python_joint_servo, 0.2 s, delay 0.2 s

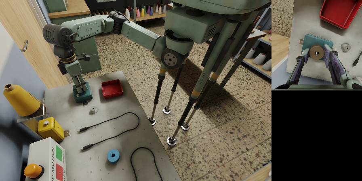R joints 77 101 -76 102 -76 101 -152, 669 -200 70, 0 0 -100, 1 100 0, 42. Torso joints 603. Base. Camera 751 318 530, -43 -51 -74, -77 64 1
arm.servo_j([1.337, 1.768, -1.332, 1.775, -1.326, 1.756, -2.650])
arm.gripper.move(0.042)
torso.move(0.603)
base.move(0.000, 0.000, 0.000)

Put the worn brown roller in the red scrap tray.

arm.servo_j([1.330, 1.804, -1.299, 1.744, -1.288, 1.786, -2.658])
arm.gripper.move(0.036)
